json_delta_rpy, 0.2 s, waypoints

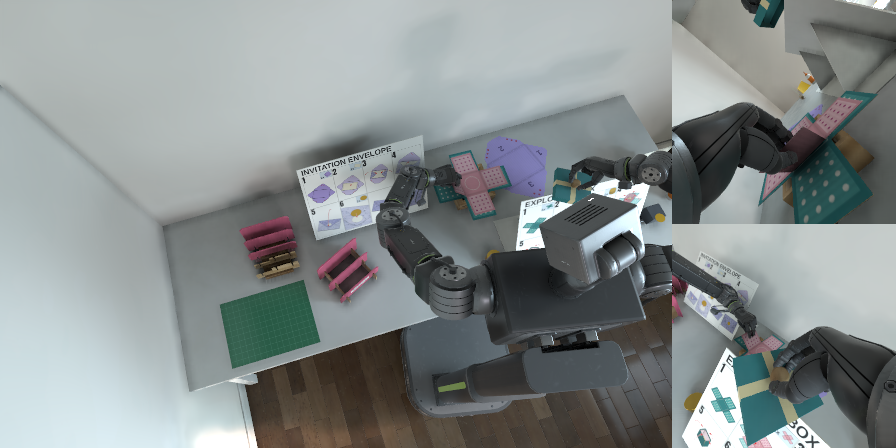R 390 -239 345, -17 37 -91, 90 44 0, 15, tips 12 24 104, 20 51 105, 4 53 104, -8 36 47, -19 35 43. L 542 32 100, 13 -51 -85, -4 86 -52, 0, tips 13 -31 104, 21 -43 104, 5 -42 105, -9 -36 47, -18 -36 42. Base. Camera -131 428 1556, 36 2 -93, -9 -99 -5

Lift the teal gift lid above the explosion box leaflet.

{"right": {"position": {"x": -0.1, "y": 0.1, "z": 0.1}, "rotation": {"roll": 0.1, "pitch": 0.0, "yaw": 0.0}, "grip": 0.00, "thumb": {"thumb_x": 1.7, "thumb_y": 19.8, "thumb_z": -6.9}, "index": {"index_x": -1.6, "index_y": -8.5, "index_z": -2.9}, "middle": {"middle_x": 0.0, "middle_y": -10.8, "middle_z": -4.9}, "ring": {"ring_x": -0.1, "ring_y": 0.2, "ring_z": -0.1}, "little": {"little_x": 0.3, "little_y": 0.0, "little_z": 0.0}}, "left": {"position": {"x": -1.0, "y": 4.3, "z": -0.3}, "grip": 0.08, "thumb": {"thumb_x": -0.5, "thumb_y": 5.5, "thumb_z": 0.0}, "index": {"index_x": 0.5, "index_y": -7.0, "index_z": 0.0}, "middle": {"middle_x": 0.0, "middle_y": -7.5, "middle_z": 0.0}, "ring": {"ring_x": -0.1, "ring_y": 0.4, "ring_z": 1.4}, "little": {"little_x": 0.2, "little_y": 0.5, "little_z": 1.5}}, "base": {"forward": -0.1, "left": 0.0, "turn_left": 0.0}}
